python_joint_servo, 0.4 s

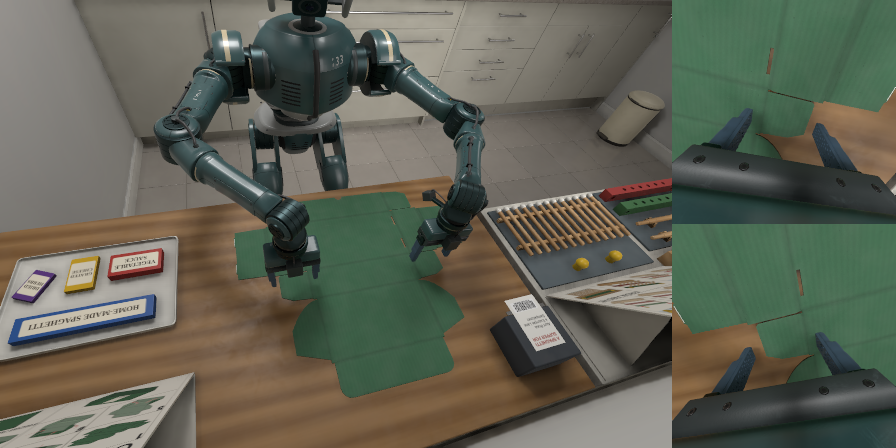R joints 90 24 -93 64 -86 84 -138, 584 -144 43, 1 6 -100, 3 100 6, 85. L joints 84 30 -82 64 85 -91 32, 590 208 40, 0 -5 -100, 2 100 -5, 85. Torso joints 242. Base. Camera 957 -220 712, -59 25 -77, 27 96 10
right.servo_j([1.572, 0.415, -1.631, 1.123, -1.504, 1.475, -2.410])
right.gripper.move(0.085)
left.servo_j([1.459, 0.519, -1.423, 1.108, 1.482, -1.581, 0.563])
left.gripper.move(0.085)
torso.move(0.242)
base.move(0.000, 0.000, 0.000)

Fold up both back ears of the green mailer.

right.servo_j([1.519, 0.404, -1.643, 1.088, -1.528, 1.417, -2.435])
left.servo_j([1.408, 0.501, -1.428, 1.058, 1.456, -1.528, 0.530])
